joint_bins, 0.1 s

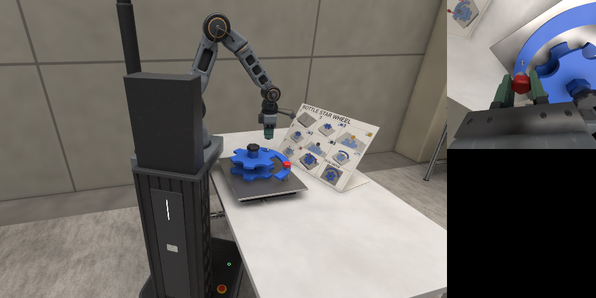R joints 67 13 130 0 35 -167, 195 -314 182, 1 -3 -100, -98 -19 -1, 30. Torso joints 578. Base. Camera -885 -393 607, 87 24 -42, 26 -97 0

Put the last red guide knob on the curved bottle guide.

129 131 127 128 128 125 55 128 128 128 128
